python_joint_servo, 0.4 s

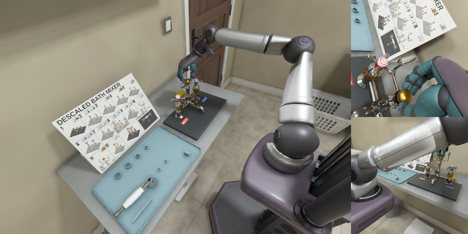R joints 67 63 91 80 -41 65 -40, 586 -110 1033, 2 0 -100, 65 76 1, 18, tips 14 29 124, 23 63 125, 6 62 125, -10 43 56, -22 42 51. Torso joints 633. Base. Camera 121 470 1504, 50 -50 -71, -76 -65 -9
arm.servo_j([1.177, 1.101, 1.583, 1.389, -0.709, 1.129, -0.705])
arm.gripper.move(0.018)
arm.move_thumb(0.014, 0.029, 0.124)
arm.move_index(0.023, 0.063, 0.125)
arm.move_middle(0.006, 0.062, 0.125)
arm.move_ring(-0.010, 0.043, 0.056)
arm.move_little(-0.022, 0.042, 0.051)
torso.move(0.633)
base.move(0.000, 0.000, 0.000)

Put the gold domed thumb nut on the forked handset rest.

arm.servo_j([1.234, 0.780, 1.386, 1.617, -0.763, 0.763, -0.033])
arm.gripper.move(0.003)
arm.move_thumb(0.016, 0.048, 0.118)
arm.move_index(0.022, 0.054, 0.122)
arm.move_middle(0.006, 0.053, 0.121)
